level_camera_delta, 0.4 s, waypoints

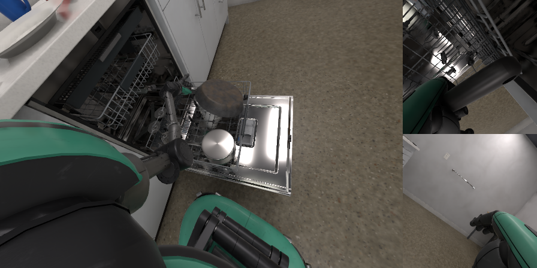R 475 149 186, 20 81 55, 25 -58 77, 96, tips 15 -12 123, 22 106 124, 3 106 126, -13 106 122, -28 104 102. L -233 511 618, 29 6 95, 7 -100 4, 0, tips 0 -26 123, 20 -38 67, 6 -39 65, -10 -37 59, -23 -38 62. Base. Head 35 40. Camera 991, -25 87 43, 96 27 0

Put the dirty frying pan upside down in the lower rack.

R500499499500500500500t500500500i500500501m500500500l500500500 L495567500496500494501t500499500i500500499m500498497r500497497l500501498 B500500500 E500500
